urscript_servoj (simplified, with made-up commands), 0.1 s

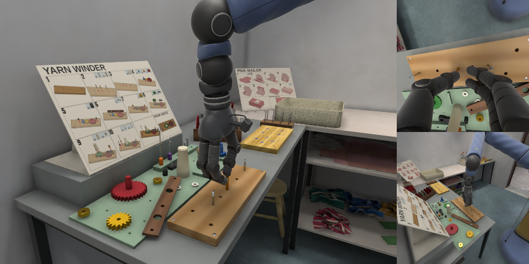R joints -16 117 3 125 -71 9 60, 504 -601 79, -5 -13 -99, 32 94 -14, 12, tips 0 -18 176, 15 17 178, -15 17 178. Torso joints 568. Base. Camera 320 -13 373, 38 -88 -29, -92 -39 0
servoj([-0.2765, 2.0481, 0.0517, 2.1788, -1.2362, 0.1640, 1.0501])
rq_move(234)
set_thumb([0.000, -0.018, 0.176])
set_index([0.015, 0.017, 0.178])
set_middle([-0.015, 0.017, 0.178])
set_torso([0.568])
set_base([0.000, 0.000, 0.0000])

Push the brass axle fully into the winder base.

servoj([-0.2830, 2.0426, 0.0491, 2.1795, -1.2318, 0.1549, 1.0504])
rq_move(235)
set_index([0.015, 0.018, 0.178])
set_middle([-0.015, 0.016, 0.178])
set_base([0.000, 0.000, -0.0003])
